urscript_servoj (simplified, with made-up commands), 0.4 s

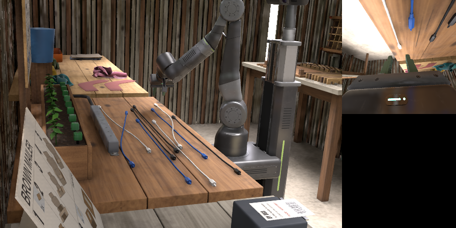R joints 27 12 121 -59 46 -69, 307 -318 880, -6 -67 -74, 100 -8 -1, 36. Torso joints 277. Base. Camera 843 1543 1275, -30 -92 -25, -95 30 5
servoj([0.4689, 0.2129, 2.1129, -1.0359, 0.8114, -1.2107])
rq_move(171)
set_torso([0.277])
set_base([0.000, 0.000, 0.0000])

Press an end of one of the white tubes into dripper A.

servoj([0.5729, 0.2500, 2.2173, -1.3501, 0.6435, -1.0417])
set_base([0.000, 0.000, 0.0002])
